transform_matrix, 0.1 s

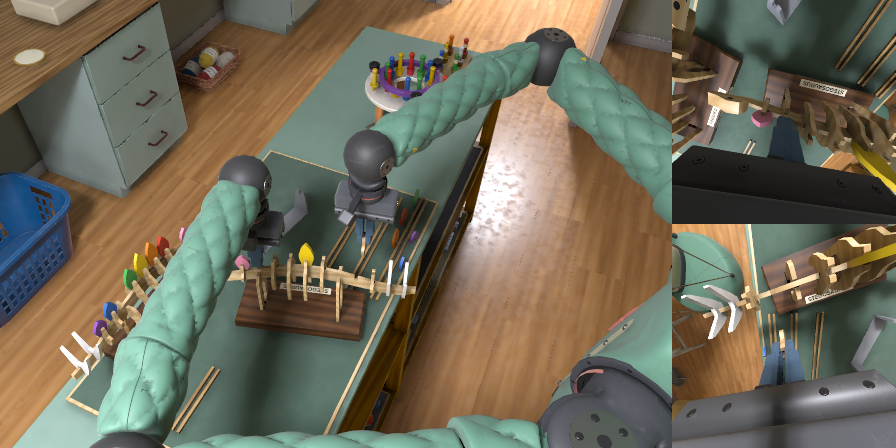R 612 89 193, 0 0 -100, 83 56 0, 5. L 723 271 170, 0 0 -100, -77 -64 0, 0. Camera 77 653 1069, 50 -46 -73, -67 -74 0
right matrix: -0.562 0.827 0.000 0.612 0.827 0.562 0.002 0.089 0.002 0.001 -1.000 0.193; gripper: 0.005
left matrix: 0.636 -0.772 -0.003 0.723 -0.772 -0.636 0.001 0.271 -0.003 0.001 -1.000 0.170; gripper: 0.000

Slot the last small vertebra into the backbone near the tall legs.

right matrix: -0.604 0.797 -0.008 0.590 0.797 0.604 0.007 0.123 0.010 -0.002 -1.000 0.219; gripper: 0.000
left matrix: 0.636 -0.772 -0.002 0.723 -0.772 -0.636 0.001 0.271 -0.002 0.001 -1.000 0.170
